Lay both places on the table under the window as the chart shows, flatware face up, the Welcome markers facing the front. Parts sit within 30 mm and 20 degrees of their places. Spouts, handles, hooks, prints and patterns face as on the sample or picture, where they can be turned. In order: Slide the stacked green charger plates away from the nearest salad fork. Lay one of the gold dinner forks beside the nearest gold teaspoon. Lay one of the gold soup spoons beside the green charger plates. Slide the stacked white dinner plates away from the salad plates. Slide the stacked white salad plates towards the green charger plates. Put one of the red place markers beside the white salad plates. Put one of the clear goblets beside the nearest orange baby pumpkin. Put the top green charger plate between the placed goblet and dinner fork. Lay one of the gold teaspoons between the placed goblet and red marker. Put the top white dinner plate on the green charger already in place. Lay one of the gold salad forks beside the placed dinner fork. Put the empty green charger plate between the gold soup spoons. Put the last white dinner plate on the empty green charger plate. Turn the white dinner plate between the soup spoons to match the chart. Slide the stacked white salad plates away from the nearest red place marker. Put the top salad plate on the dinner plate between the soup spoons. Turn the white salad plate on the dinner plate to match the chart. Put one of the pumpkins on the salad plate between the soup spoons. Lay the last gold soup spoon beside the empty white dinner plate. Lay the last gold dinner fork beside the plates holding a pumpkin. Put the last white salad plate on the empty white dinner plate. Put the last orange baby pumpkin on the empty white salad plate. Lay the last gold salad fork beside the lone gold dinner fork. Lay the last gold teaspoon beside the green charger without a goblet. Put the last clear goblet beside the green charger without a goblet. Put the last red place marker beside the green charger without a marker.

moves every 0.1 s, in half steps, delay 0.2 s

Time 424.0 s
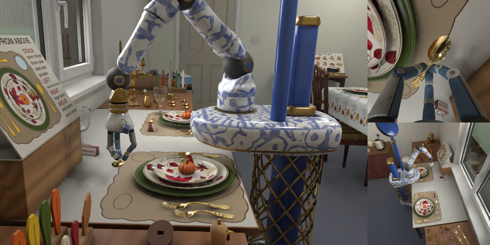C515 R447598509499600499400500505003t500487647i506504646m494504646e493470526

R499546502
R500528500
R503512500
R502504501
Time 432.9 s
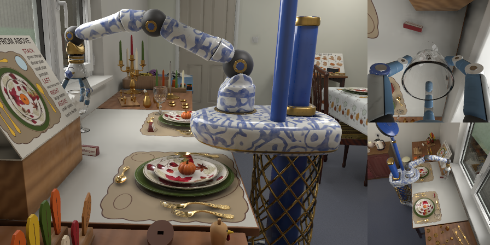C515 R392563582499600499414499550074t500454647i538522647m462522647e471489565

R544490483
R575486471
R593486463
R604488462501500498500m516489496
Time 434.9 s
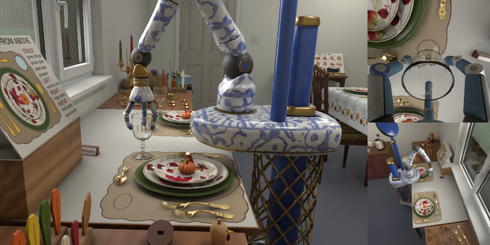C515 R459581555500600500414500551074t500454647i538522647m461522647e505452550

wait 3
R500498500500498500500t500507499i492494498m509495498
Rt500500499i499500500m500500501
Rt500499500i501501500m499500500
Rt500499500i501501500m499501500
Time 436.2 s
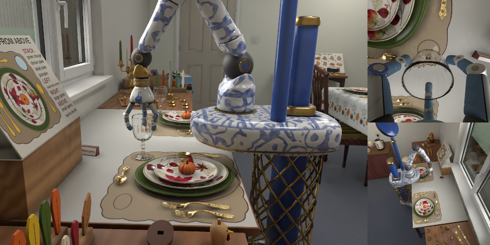C515 R459581555500600500414500551089t500446647i544526647m455526647e506452550

R499430502
R496412502500496500500
R486410502500486500500i501500500
R475420504500474500500
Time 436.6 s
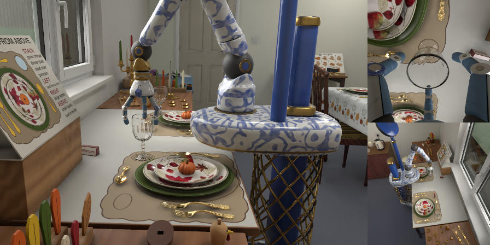C515 R459568555499600499413500550106t500439647i552531647m447530647e515447552

R467446508501466498500
R463470510501462498500
R461490509500460500500
R461496509500460500500
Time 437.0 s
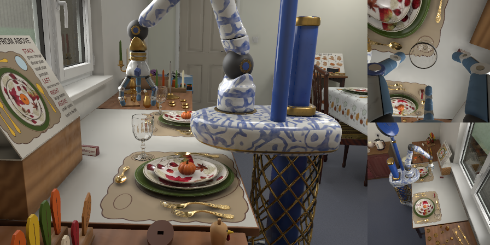C515 R454556557499600500406499533106t500439647i553530647m447530647e519445554

R463502507500462500500
R463506507500462500500
R461512509500460500500e466516495
R463514510500460500500
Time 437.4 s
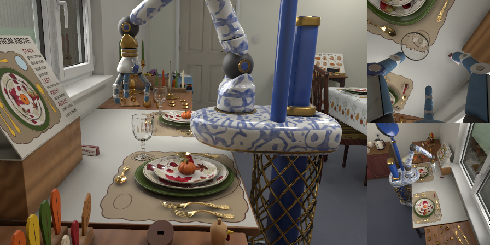C515 R446555558500600500400500505106t500439647i553530647m447530647e512448554

R464518509499460502500
R464520509499462502500
R461522509502462501500
R463526507502462501500
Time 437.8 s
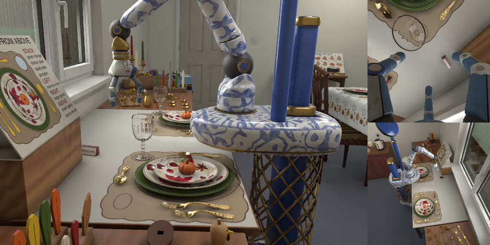C515 R438559560500600499403500476106t500439647i553530647m447530647e505452555

R464528509499460502500
R464530509499460502500
R461532509500462500500
R461534509502462501500
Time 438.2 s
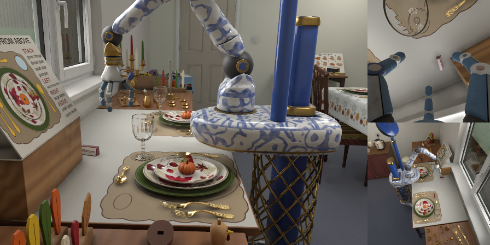C515 R431564562500600499414499450106t500439647i553530647m447530647e496457557

R464536509499462502500
R464536509499460502500
R463538510500460500500
R463540507502462501500
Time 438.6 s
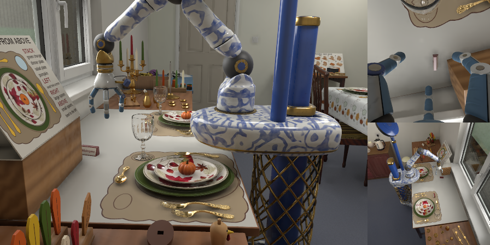C515 R423571564500600499431500428106t500439647i553530647m447530647e488464560

R464544509500462503500
R464544509499462502500
R466544510499462502500
R467540508500466500500
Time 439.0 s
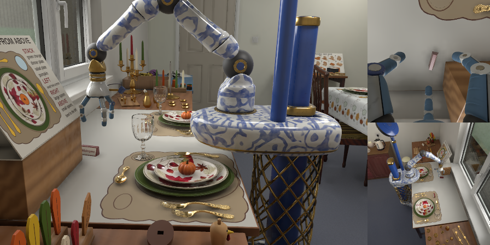C515 R415580566500600500454500411106t500439647i553530647m447530647e481473563

R475532504502474501500
R482524504500482503500
R490512503499490502500
hold
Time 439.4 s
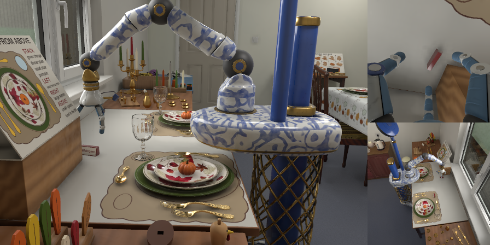C515 R409588567500600500475500403106t500439647i553530647m447530647e475480565

R500500500
hold
R502502501t500502500i498499500m502499500
R502520501502504501500t500504500i495497500m505497500
R503542502502508501500t500502500i499499500m501499500
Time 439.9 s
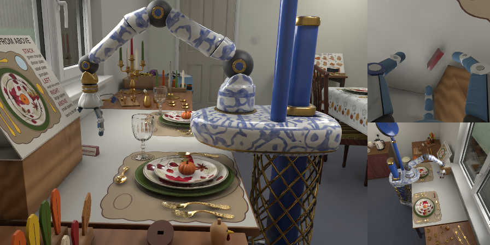C515 R408589567499600500478500403106t500439647i553530647m447530647e475481566

R503562502500508500500t500503500i496498500m504498500
R502568501t500499500i501501500m499501500
R500560500
R500544500i502501500
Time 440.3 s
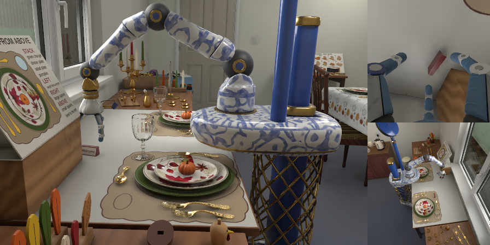C515 R408599568500600500473500404099t500442647i549528647m451528647e472487566

R502524501
hold
hold
hold
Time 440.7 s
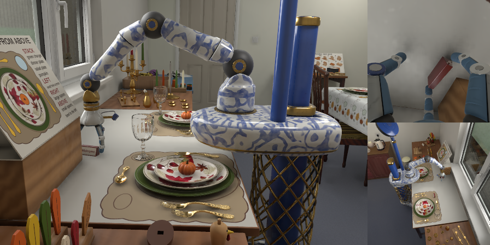C515 R408607568499600500473500404102t500441647i551529647m449529647e470491566

hold
R500498497t500504500i498499500m502499500
R499498494500502500500t500510500i493496500m507496500
R499500494t500512500i490494500m510494500
R498500496t500509500i490494500m510494500
Rt500505500i496498500m504497500
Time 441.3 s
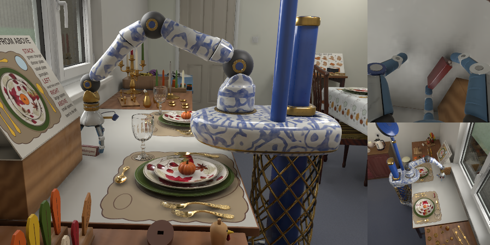C515 R408606567499600500472500404092t500447647i547527647m453527647e470491566

R500500497t500503500i500501500m500501500
Rt500501500i495498500m505498500
Rt500502499i493497499m507497499
Rt500503499i492496499m508496499
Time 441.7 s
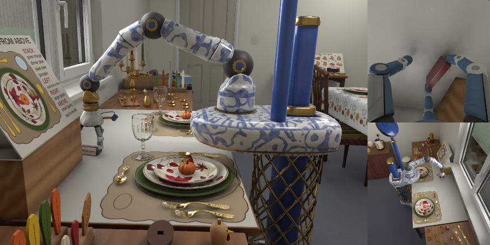C515 R408607567499600500472500404080t500455647i543524647m457524647e470491565

hold
Rt500502500
hold
hold
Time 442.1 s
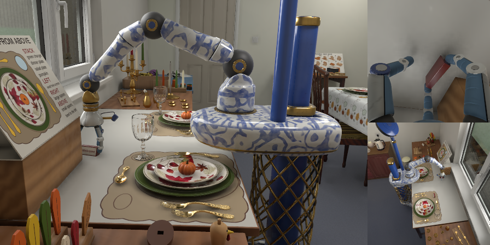C515 R408607567499600500472500404075t500458646i542522646m458522646e470491565

R500496500
R500484500t500498501i496500500m504501500
R500470500i495500500m505501500e509480491
R502446501i494500500m506501500
R500428500t500499500i493500500m507500500
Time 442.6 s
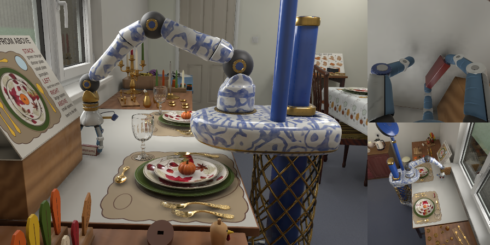C515 R408604567499600500472500404077t500457647i542522647m458523647e471489565

R500430500i492500500
R500444500m508499500
R500468500i491499499m509498499
Ri491498499m510498499
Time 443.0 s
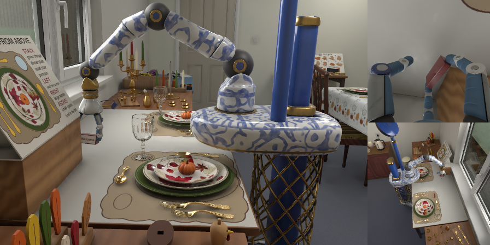C515 R408592567499600500472500404078t500456647i542523647m458523647e475481564

Ri490498499
Ri489498499m511498499
hold
R500494500i488497498m512497498
R501472498i487497498m513497498
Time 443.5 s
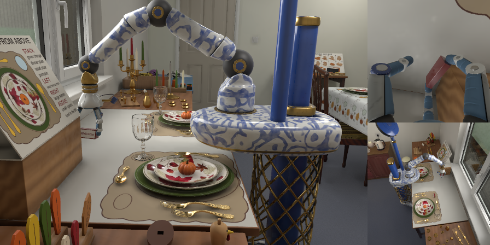C515 R408589567499600500472500404077t500456647i542523647m458523647e475480564

R501444498
R501424498500498500500i486498498m514498498
R502416497500496500500
R505404489500494500500i485497498m515497498
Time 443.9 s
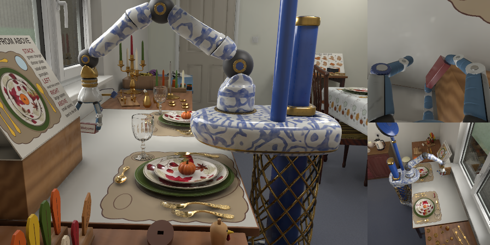C515 R408579566499600500473500404077t500456647i541523647m458523647e478475564

R510394480500490500500m516497498
R515392466500482500500i484497498
R518398454501476498500i483497497m517497497
R523416440501468498500
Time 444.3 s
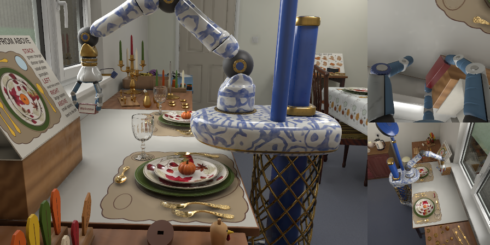C515 R410558562498600500480500402077t500456647i541523647m459522647e486466563

R529436429498462499500i482497497m518497497
R532458425498460499500
R531476426501460498500i481497497m519497497
R529492425501460498500
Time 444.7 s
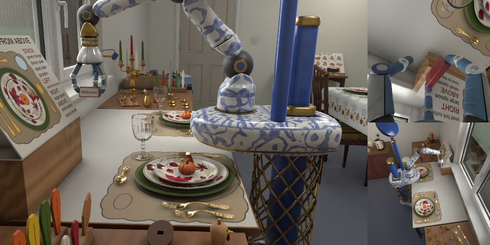C515 R416544549499600500506500400076t500456647i541523647m459522647e494459559

R531502423498460499500i480497497m520497497
R532512425498460499500i480496496
R532520425500460500500i479496496m521497496
R531526423500460500500
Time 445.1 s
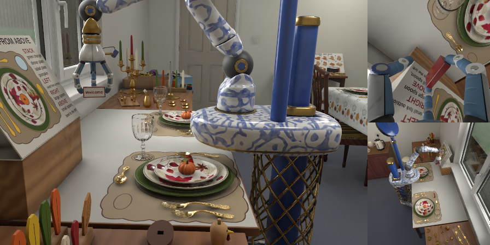C515 R423544533499600500534501406076t500456647i541523647m459522647e497457555

R531530426498460499500i478496496m522497496
R531536426498460499500
R531540426500460500500i477496496m523497496
R532544425500462500500i477496495e493512465
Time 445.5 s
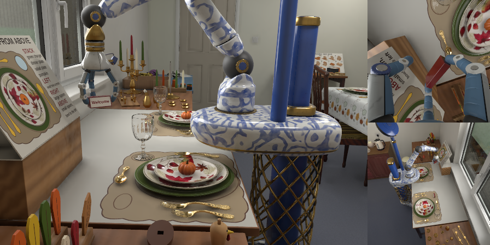C515 R430552515499600500563501422076t500456647i541522647m459522647e497458550

R532548425500460500500i476496495m524497495
R531552423498460499500
R531554426497460500500i475496495m525497495
R531558426499460502500
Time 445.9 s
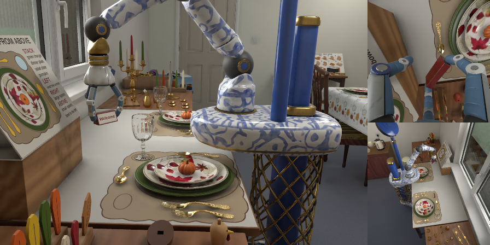C515 R435561501500600501580501440076t500456647i541522647m459522647e494461543

R531560426500460500500m526496495
R531564423500460500500i474496495
R531568423497462500500i474496494
R532570425497462500500i473496494m527496494
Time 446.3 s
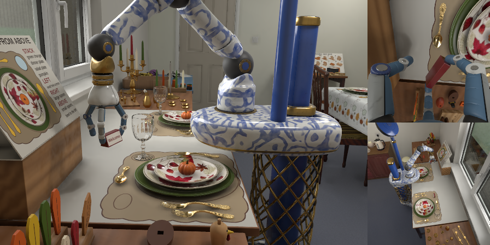C515 R441574486499600501594501466076t500456647i541522647m459522647e490468535

R531574429500462500500
R526582440500466500500i472496494m528496494
R520590452499474502500
R512584474497486500500m529496494
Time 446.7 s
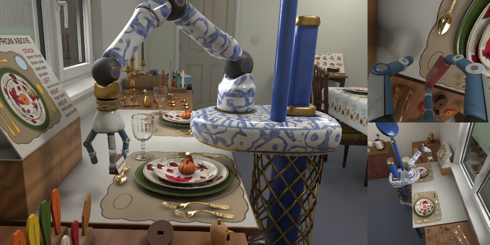C515 R448590471500600501600500492076t500456647i541522647m459522647e486480525

R505570489499494502500i471495493m529496493
R501548498m530496493
R500530500i470495493
R500514500
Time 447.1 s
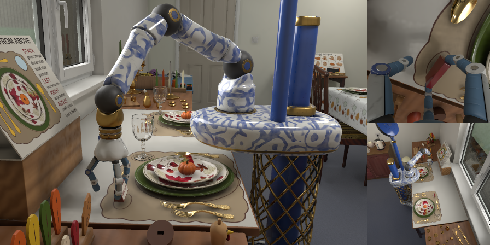C515 R449605467499600500600501499076t500456647i541522647m459523647e483490519

Ri469495493m531496493
hold
Rm532495492
Ri468495492
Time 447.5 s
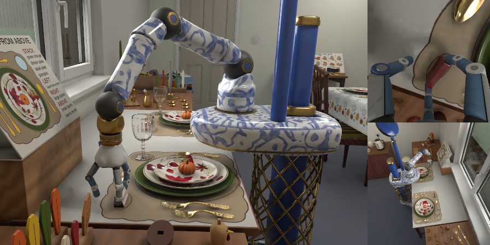C515 R449607467499600500600501499076t500456647i541522647m459523647e483491519

hold
Ri467495492m533495492
R500498500m533495491
Rm534495491
Ri466495491
hold
Ri465495491m535495491
Rt500495500i504502500m496502500
hold
Rt500495500
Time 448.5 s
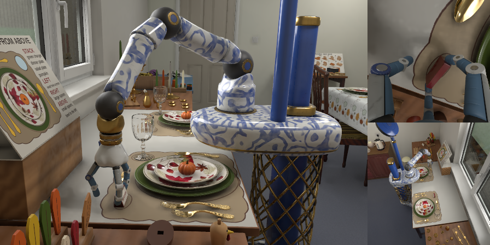C515 R449606467499600500600501499077t500455647i541523647m459523647e483491519

Rt500495500i504502500m497502500
Rt500495500i503502500m497502500
Rt500495500i503503500m497503500
Rt500495500i503503500m497503500
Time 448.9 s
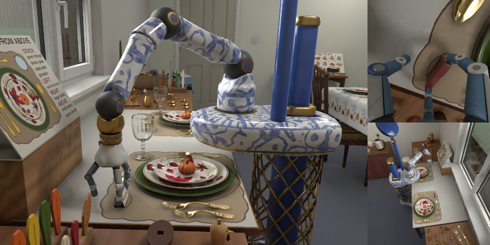C515 R449606467499600500600501499089t500448647i546525647m454525647e483491519

Rt500496500i503503500m497503500
Rt500497500i503502500m497502500
hold
hold
hold
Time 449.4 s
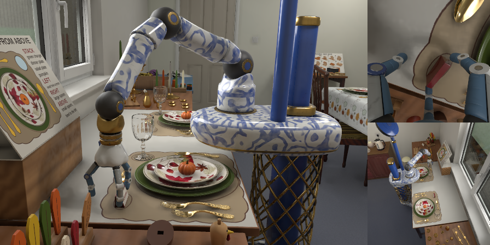C515 R449606467499600500600501499100t500442647i550529647m450529647e483491519

R500494500t500498500i502501500m498501500
R500486500t500493500i507504500m493504500
R497472500t500487500i511506500m489506500
R496458502500500497500t500485500i514508500m486508500
R496434502t500485500i515509499m485508499
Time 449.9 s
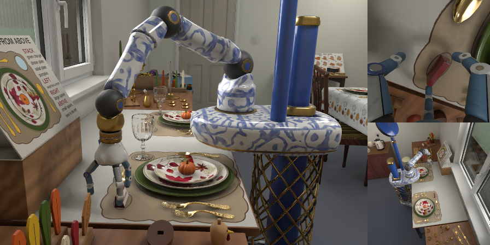C515 R449604467499600500600501499114t500435647i556532647m444532647e483489520

R501414506t500491500
R510402510t500495500i505503500m495503500
R518400516t500496499e536432529
R521402522t500498500
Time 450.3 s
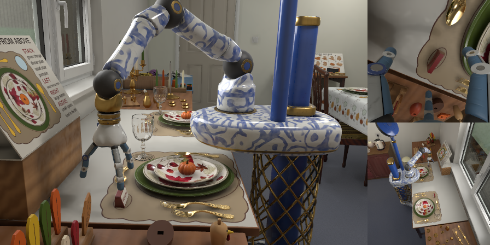C515 R449587468500600499600500499142t500420647i571541646m429541646e486479525

R526404526
R526412526
R525422523
R520438517
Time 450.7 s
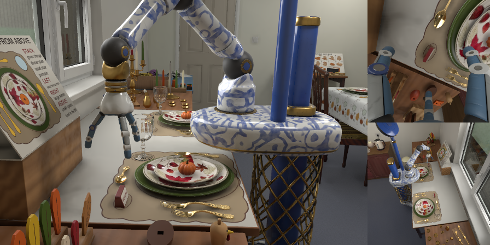C515 R454568473499600499600501499142t500418647i571541647m429541647e495465532

R513454512
R506476509
hold
hold
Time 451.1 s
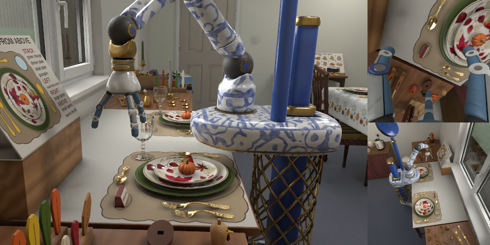C515 R458558476500600499600500499142t500418647i571541647m429541647e499460536

hold
hold
hold
hold
